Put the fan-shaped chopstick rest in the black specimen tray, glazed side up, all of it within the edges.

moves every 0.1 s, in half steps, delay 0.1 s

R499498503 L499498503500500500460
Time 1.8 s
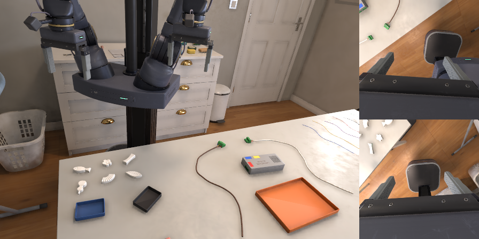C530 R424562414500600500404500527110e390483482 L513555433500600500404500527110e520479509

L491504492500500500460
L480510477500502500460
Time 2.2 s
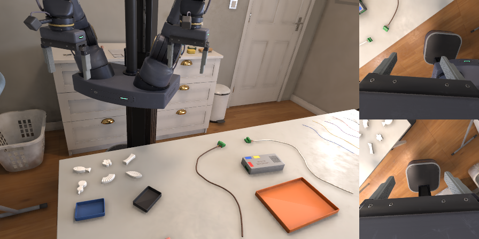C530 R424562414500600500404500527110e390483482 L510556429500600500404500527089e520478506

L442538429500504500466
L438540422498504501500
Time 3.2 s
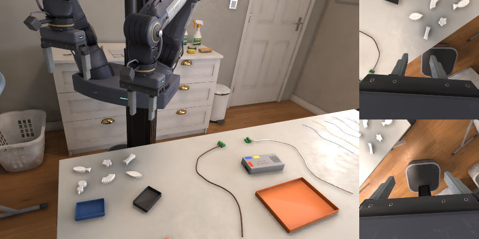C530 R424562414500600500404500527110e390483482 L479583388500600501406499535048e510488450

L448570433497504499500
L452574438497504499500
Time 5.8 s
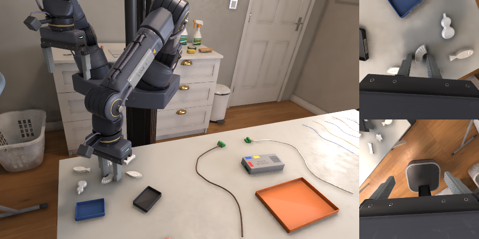C530 R424562414500600500404500527110e390483482 L463618368500600500408500539032e495513423

L499498503500500500468
hold
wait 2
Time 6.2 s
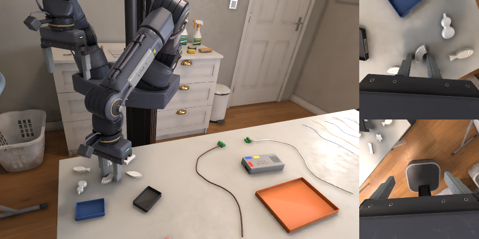C530 R424562414500600500404500527110e390483482 L463617368500600500408500539025e495513423

hold
hold
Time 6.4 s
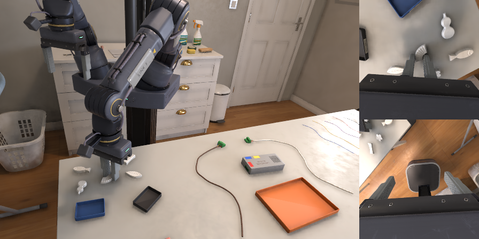C530 R424562414500600500404500527110e390483482 L463617368500600500408500539018e495513423

L502490499
L506474498
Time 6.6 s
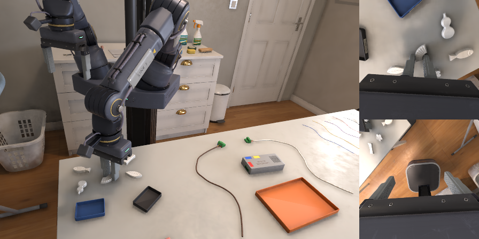C530 R424562414500600500404500527110e390483482 L463617368500600500408500539018e495513423

L523462488498502501500
L547458476500506500500
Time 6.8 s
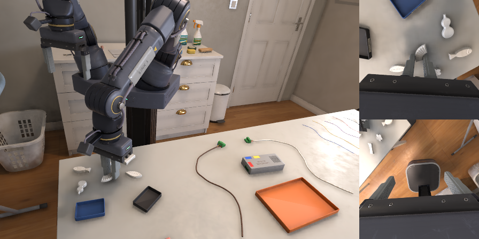C530 R424562414500600500404500527110e390483482 L465613367500600500408500540018e497511424

L574466462500510500500
L586478456500512500500
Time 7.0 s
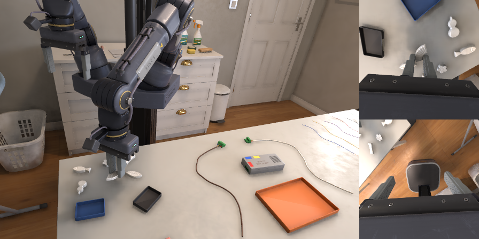C530 R424562414500600500404500527110e390483482 L470610364500600500409500542018e499511425

L593492452500512500500
L588502453500512500500
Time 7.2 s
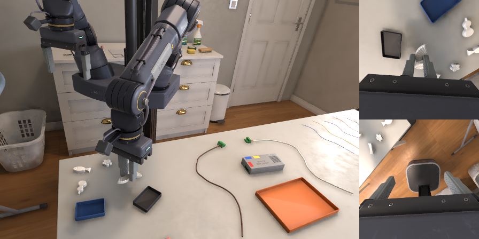C530 R424562414500600500404500527110e390483482 L480609359500600500411500546018e503512424

L568512464499510498500
L545522478499506498500
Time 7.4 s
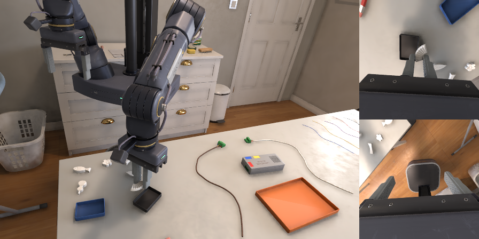C530 R424562414500600500404500527110e390483482 L488609354499600500413499549018e507516423

L522520490
L508510497
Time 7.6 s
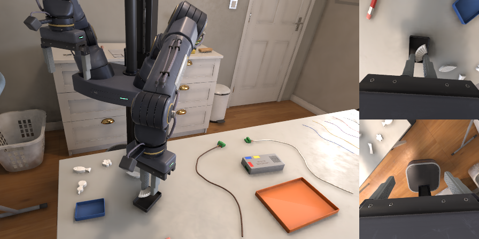C530 R424562414500600500404500527110e390483482 L492612352500600501414500551018e508519421

hold
L499498503
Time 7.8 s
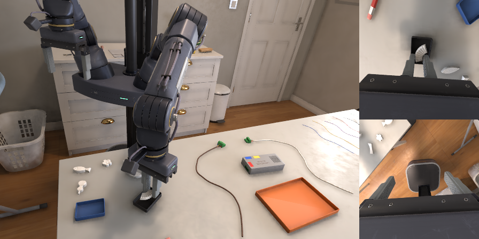C530 R424562414500600500404500527110e390483482 L493613352500600500414500551018e509520421

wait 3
L497502503
L496506506498502501500
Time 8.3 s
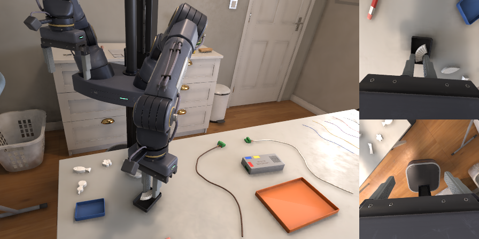C530 R424562414500600500404500527110e390483482 L493613352500600500414500551018e509520421

L496510506
L499510504e507510496
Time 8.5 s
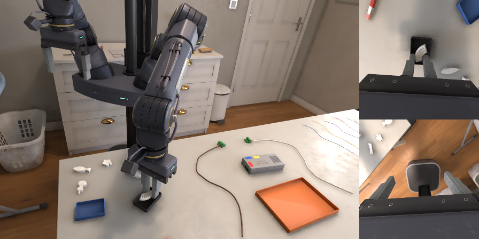C530 R424562414500600500404500527110e390483482 L492614352500600500414500551018e509520421

L499510503
L499510503
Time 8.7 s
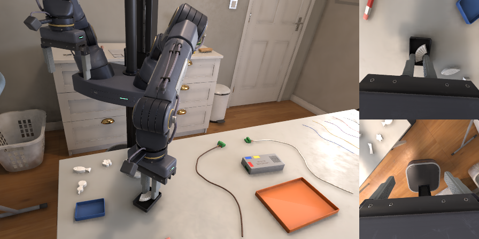C530 R424562414500600500404500527110e390483482 L492615352500600500414500552018e510521421

L499508503
L499504503
